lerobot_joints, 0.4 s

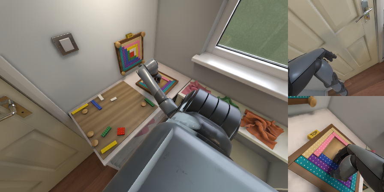R joints 5 23 22 91 -3 -96 68, 433 -571 37, 0 23 -97, -2 -97 -23, 26, tips 16 26 124, 25 68 124, 6 69 125, -13 40 66. L joints 1 45 24 118 49 -90 5, 495 472 236, 0 0 -100, -100 0 0, 96, tips 17 13 122, 29 -106 123, 6 -107 125, -18 -107 121. Torso joints 690. Base. Head -50 51. Camera 99 -59 639, 40 -49 -78, -77 -64 0
{"right_j1.pos": 5.2, "right_j2.pos": 22.9, "right_j3.pos": 21.6, "right_j4.pos": 90.7, "right_j5.pos": -3.1, "right_j6.pos": -95.8, "right_j7.pos": 68.2, "right_grip.pos": 27, "right_thumb_x.pos": 16.2, "right_thumb_y.pos": 25.8, "right_thumb_z.pos": 123.6, "right_index_x.pos": 25.5, "right_index_y.pos": 68.3, "right_index_z.pos": 124.4, "right_middle_x.pos": 5.6, "right_middle_y.pos": 68.9, "right_middle_z.pos": 124.7, "right_ring_x.pos": -13.1, "right_ring_y.pos": 40.1, "right_ring_z.pos": 66.4, "left_j1.pos": 0.8, "left_j2.pos": 45.2, "left_j3.pos": 23.6, "left_j4.pos": 118.4, "left_j5.pos": 49.4, "left_j6.pos": -89.7, "left_j7.pos": 5.3, "left_grip.pos": 100, "left_thumb_x.pos": 16.8, "left_thumb_y.pos": 12.6, "left_thumb_z.pos": 122.0, "left_index_x.pos": 29.1, "left_index_y.pos": -106.0, "left_index_z.pos": 123.5, "left_middle_x.pos": 5.6, "left_middle_y.pos": -106.9, "left_middle_z.pos": 124.6, "left_ring_x.pos": -18.0, "left_ring_y.pos": -107.0, "left_ring_z.pos": 121.0, "t1.pos": 690.2, "forward.pos": 0.0, "left.pos": 0.0, "turn_left.pos": 0.0, "pan.pos": -50.3, "tilt.pos": 50.9}

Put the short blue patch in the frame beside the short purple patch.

{"right_j1.pos": 5.4, "right_j2.pos": 23.3, "right_j3.pos": 22.0, "right_j4.pos": 89.9, "right_j5.pos": -2.7, "right_j6.pos": -95.4, "right_j7.pos": 67.8, "right_grip.pos": 27, "right_thumb_x.pos": 16.3, "right_thumb_y.pos": 25.6, "right_thumb_z.pos": 123.6, "right_index_x.pos": 25.2, "right_index_y.pos": 67.6, "right_index_z.pos": 124.4, "right_middle_x.pos": 5.6, "right_middle_y.pos": 68.1, "right_middle_z.pos": 124.6, "right_ring_x.pos": -13.1, "right_ring_y.pos": 40.1, "right_ring_z.pos": 66.5, "left_j1.pos": 0.8, "left_j2.pos": 45.2, "left_j3.pos": 23.6, "left_j4.pos": 118.4, "left_j5.pos": 49.4, "left_j6.pos": -89.7, "left_j7.pos": 5.3, "left_grip.pos": 100, "left_thumb_x.pos": 16.8, "left_thumb_y.pos": 12.6, "left_thumb_z.pos": 122.0, "left_index_x.pos": 29.1, "left_index_y.pos": -105.9, "left_index_z.pos": 123.5, "left_middle_x.pos": 5.6, "left_middle_y.pos": -106.9, "left_middle_z.pos": 124.6, "left_ring_x.pos": -18.0, "left_ring_y.pos": -107.0, "left_ring_z.pos": 121.0, "t1.pos": 690.2, "forward.pos": 0.0, "left.pos": 0.0, "turn_left.pos": 0.0, "pan.pos": -50.2, "tilt.pos": 50.9}
